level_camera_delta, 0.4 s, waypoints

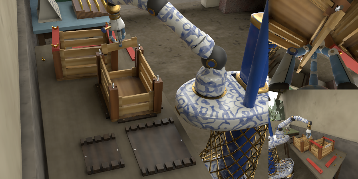R -79 934 1683, 13 99 -5, -27 8 96, 5, tips 0 -13 147, 6 7 144, -6 7 144. Base. Camera 1953, 0 59 80, 100 0 0

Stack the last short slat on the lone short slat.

R498508500500498499495t500514493i492492494m509491493 B500500500
